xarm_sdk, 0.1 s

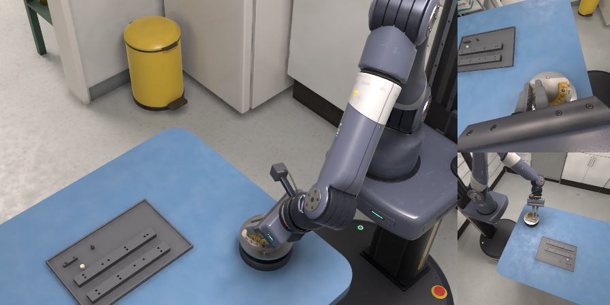R 468 0 90, 15 -64 -76, -97 -23 0, 9. Base. Camera 985 540 1061, -45 -54 -72, -77 64 0
arm.set_servo_cartesian([467.6, -0.2, 89.6, -179.8, -41.0, -76.8])
arm.set_gripper_position(70)
base.move(0.0, 0.0, 0.0)

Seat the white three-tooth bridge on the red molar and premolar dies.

arm.set_servo_cartesian([468.1, 0.5, 87.1, -179.8, -40.9, -76.8])
arm.set_gripper_position(47)
base.move(0.2, 0.0, 0.0)
